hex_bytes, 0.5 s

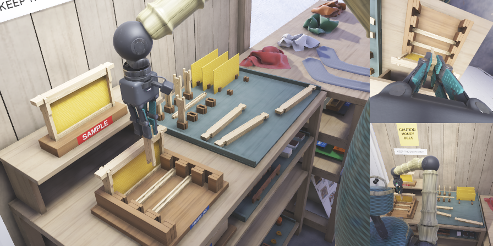R -127 516 773, 1 100 -1, -59 0 -80, 10. Base. Camera 1614, -3 55 84, 100 5 0

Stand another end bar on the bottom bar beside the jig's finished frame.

7EFCB98E8800800800FFF800800800
